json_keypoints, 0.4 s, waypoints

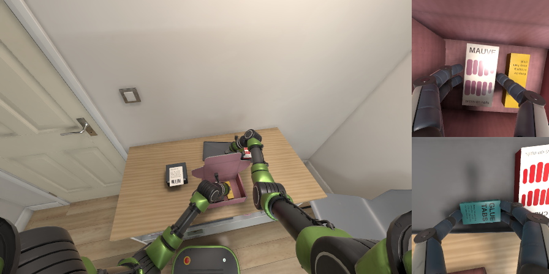R 684 -198 22, 15 0 -99, 1 -100 1, 65, tips 0 -40 145, 12 42 147, -12 42 146. L 439 -71 24, 32 6 -95, 17 -99 0, 61, tips 0 38 145, 12 -39 147, -12 -41 146. Base. Camera 112 -2 853, 67 -1 -75, -1 -100 0
{"right": {"points": [665.9, -197.6, 140.7, 683.8, -155.8, 21.8, 684.9, -240.6, 22.4], "thumb": [0.0, -40.3, 145.1], "index": [11.5, 41.6, 146.5], "middle": [-11.5, 41.7, 146.1]}, "left": {"points": [400.6, -77.8, 137.1, 445.4, -110.7, 23.4, 431.9, -31.3, 23.6], "thumb": [0.0, 37.8, 145.0], "index": [11.5, -39.0, 146.8], "middle": [-11.5, -40.6, 146.2]}, "base": [0.0, 0.0, 0.000]}

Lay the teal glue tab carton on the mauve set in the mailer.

{"right": {"points": [665.0, -197.8, 143.1, 683.0, -162.9, 24.5, 683.9, -232.0, 24.5], "thumb": [0.0, -26.6, 143.2], "index": [11.5, 28.5, 145.5], "middle": [-11.5, 28.7, 145.1]}, "left": {"points": [397.7, -78.1, 164.3, 442.7, -112.0, 50.6, 428.9, -30.9, 50.7], "thumb": [0.0, 39.3, 145.0], "index": [11.5, -39.8, 146.9], "middle": [-11.5, -40.5, 146.2]}}
